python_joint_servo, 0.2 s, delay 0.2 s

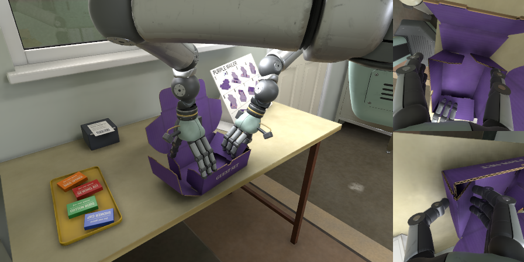R joints 79 37 -113 114 -41 -28 70, 465 -61 51, 26 31 -92, 5 94 33, 40, tips 0 -27 143, 23 34 146, 0 31 146, -23 30 146. L joints 94 28 -116 101 -66 1 -19, 492 146 98, -4 1 -100, 100 -1 -4, 126, tips 0 76 145, 23 -74 147, 0 -74 147, -23 -74 147. Torso joints 766. Base. Camera 35 621 544, 59 -66 -46, -75 -66 -2
right.servo_j([1.377, 0.638, -1.976, 1.985, -0.716, -0.491, 1.225])
right.gripper.move(0.040)
right.move_thumb(0.000, -0.027, 0.143)
right.move_index(0.023, 0.034, 0.146)
right.move_middle(0.000, 0.031, 0.146)
right.move_ring(-0.023, 0.030, 0.146)
left.servo_j([1.635, 0.493, -2.029, 1.754, -1.159, 0.012, -0.338])
left.gripper.move(0.126)
left.move_thumb(0.000, 0.076, 0.145)
left.move_index(0.023, -0.074, 0.147)
left.move_middle(0.000, -0.074, 0.147)
left.move_ring(-0.023, -0.074, 0.147)
torso.move(0.766)
base.move(0.000, 0.000, 0.000)

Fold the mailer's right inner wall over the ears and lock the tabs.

right.servo_j([1.377, 0.637, -1.976, 1.983, -0.716, -0.490, 1.225])
right.gripper.move(0.037)
right.move_thumb(0.000, -0.025, 0.143)
right.move_index(0.023, 0.032, 0.146)
right.move_middle(0.000, 0.029, 0.145)
left.servo_j([1.613, 0.501, -2.031, 1.756, -1.153, 0.016, -0.329])
left.gripper.move(0.122)
left.move_thumb(0.000, 0.075, 0.145)
